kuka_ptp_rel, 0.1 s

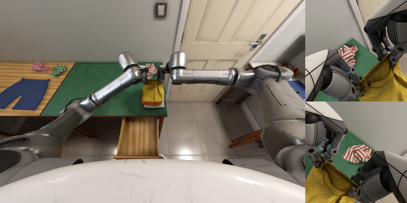R joints 64 46 -75 116 42 -65 78, 626 -48 998, -10 14 -99, 97 25 -6, 0, tips 17 41 134, 26 55 136, 5 56 136, -11 51 131. L joints 41 28 -43 114 30 -90 56, 622 51 998, -9 -14 -99, -98 19 7, 0, tips 17 -40 135, 27 -53 135, 6 -56 137, -11 -52 131. Torso joints 810. Base. Head 0 56. Camera 128 0 1496, 55 0 -83, 0 -100 0

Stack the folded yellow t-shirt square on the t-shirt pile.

R: PTP_REL {A1 0.66, A2 -0.44, A3 -1.03, A4 -1.52, A5 0.67, A6 0.98, A7 -0.32}
L: PTP_REL {A1 0.00, A2 -0.12, A3 -0.17, A4 -1.29, A5 0.05, A6 1.04, A7 -0.60}
L: SET_thumb({thumb_x -0.5, thumb_y 2.0, thumb_z 1.0})
L: SET_index({index_x 0.5, index_y -1.0, index_z 0.4})
L: SET_middle({middle_x 0.5, middle_y -1.0, middle_z 0.9})
